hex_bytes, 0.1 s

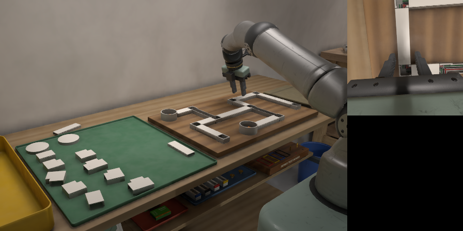R 281 406 1316, 26 94 23, 65 1 -76, 40. Camera 477, 0 37 93, 100 -1 0

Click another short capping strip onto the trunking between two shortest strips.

71484177A8407C0712A32
